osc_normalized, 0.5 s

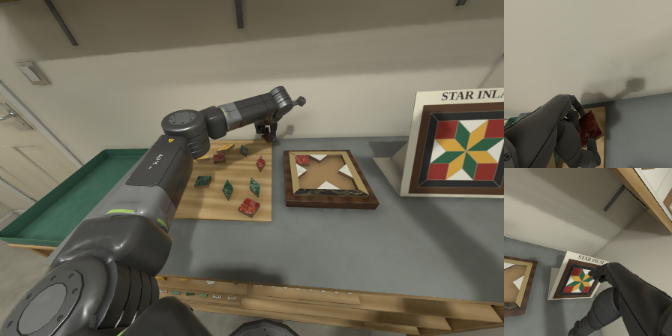R 599 -116 1229, 0 0 -100, 100 0 0, 96, tips 15 -12 123, 21 106 124, 4 106 125, -13 107 122, -28 104 102. L 680 392 892, 0 0 -100, -49 -87 0, 27, tips 16 -18 107, 16 -77 108, 6 -44 66, -10 -41 58, -21 -40 53. Base. Head 36 35. Camera 136 53 1291, 58 48 -66, 58 -81 -8

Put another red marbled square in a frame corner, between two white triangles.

[0.000, -0.002, 0.000, 0.000, 0.000, 0.000, -1.00, 0.000, 0.000, 0.000, 0.000, 0.000, 0.000, 0.000, 0.000, 0.000, 0.000, 0.000, 0.000, 0.000, 0.000, 0.000, 0.030, -0.685, 0.111, 0.008, 0.002, -0.272, 0.75, 0.000, 0.000, 0.000, 0.000, 0.000, 0.000, 0.000, -0.006, -0.008, -0.005, -0.007, -0.012, -0.002, -0.006, -0.005, 0.000, 0.000, 0.000, 0.000, 0.000]
